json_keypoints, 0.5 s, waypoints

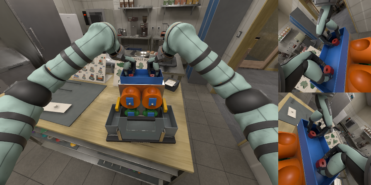R 575 -48 325, 0 -1 -100, 83 56 0, 11, tips 10 22 104, 14 55 105, 6 36 55. L 575 62 326, -1 0 -100, -78 62 1, 11, tips 13 -23 104, 12 -57 106, 5 -37 55. Base. Camera 158 3 551, 78 3 -63, 3 -100 0
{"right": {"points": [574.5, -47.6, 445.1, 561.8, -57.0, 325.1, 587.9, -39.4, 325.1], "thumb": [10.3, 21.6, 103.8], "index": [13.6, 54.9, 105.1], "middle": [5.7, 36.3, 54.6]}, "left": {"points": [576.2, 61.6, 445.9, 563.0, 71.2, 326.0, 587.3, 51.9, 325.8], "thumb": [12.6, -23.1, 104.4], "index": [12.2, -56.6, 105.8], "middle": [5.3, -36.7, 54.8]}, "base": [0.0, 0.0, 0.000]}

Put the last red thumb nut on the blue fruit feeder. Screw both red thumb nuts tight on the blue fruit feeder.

{"right": {"points": [573.6, -48.6, 445.0, 564.4, -44.1, 325.0, 582.5, -52.8, 325.0], "thumb": [15.5, 32.2, 101.9], "index": [14.7, 44.9, 102.2], "middle": [5.7, 37.4, 52.9]}, "left": {"points": [575.7, 61.0, 446.2, 576.2, 71.5, 326.3, 573.0, 51.8, 326.2], "thumb": [13.3, -32.9, 101.9], "index": [14.5, -42.9, 101.9], "middle": [5.3, -37.7, 52.8]}, "base": [-0.1, -0.1, 0.000]}
